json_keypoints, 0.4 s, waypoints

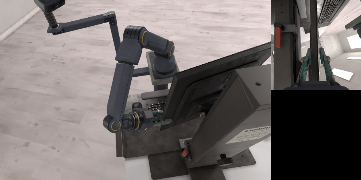R 459 -63 314, -29 83 -47, -95 -17 27, 23. Camera 881 -149 959, -67 -2 -74, 9 99 -11
{"arm": {"points": [493.6, -162.9, 371.3, 479.8, -59.3, 308.5, 438.7, -66.8, 320.1]}}

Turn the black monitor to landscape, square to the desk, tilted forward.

{"arm": {"points": [488.1, -161.9, 393.2, 464.7, -65.1, 325.5, 445.1, -68.1, 331.1]}}
